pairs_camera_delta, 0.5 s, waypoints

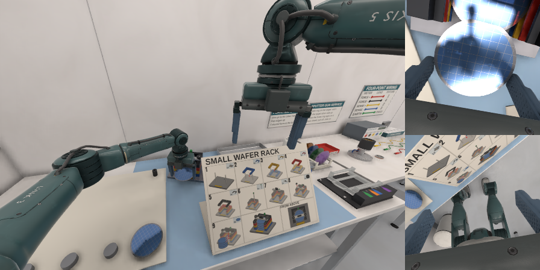R 136 11 307, 0 90 44, 98 9 -19, 110. L -93 190 647, 2 86 50, 99 7 -15, 98. Base. Camera 520, 0 -90 -44

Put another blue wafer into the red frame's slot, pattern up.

R: position x=+0 y=+0 z=+0 | L: position x=+7 y=-15 z=+35 rotation rx=+0.2 ry=-0.5 rz=+0.0 grip=-3
